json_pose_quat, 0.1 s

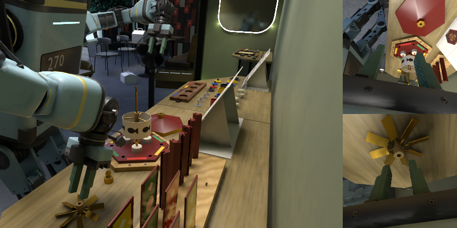R 278 -336 65, -18 -37 -91, 90 -44 0, 29. L 357 353 319, -13 -40 -91, 95 -32 1, 50. Base. Camera 533 -796 468, -7 93 -37, 99 9 4
{"right": {"position": [0.278, -0.336, 0.065], "rotation": [0.111, 0.829, 0.518, -0.179], "gripper": 0.029}, "left": {"position": [0.357, 0.353, 0.319], "rotation": [0.129, 0.795, 0.567, -0.173], "gripper": 0.050}, "base": [0.000, 0.000, 0.000]}

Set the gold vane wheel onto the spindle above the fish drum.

{"right": {"position": [0.279, -0.337, 0.046]}}
